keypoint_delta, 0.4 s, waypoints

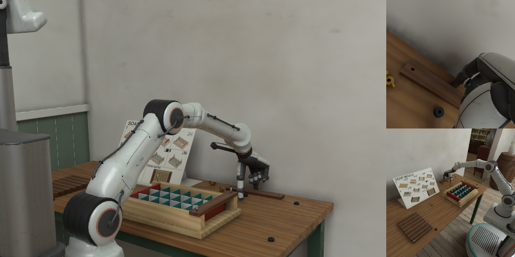R 220 537 1667, 1 100 1, 57 -1 82, 77, tips 21 0 176, 21 133 178, 9 62 105, -14 57 94, -31 55 85. Base. Camera 558, 0 16 99, 100 2 0

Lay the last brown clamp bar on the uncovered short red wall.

R505500492507499511492500489t500514500i500498500m500500500r500500500l501500499 B500500500
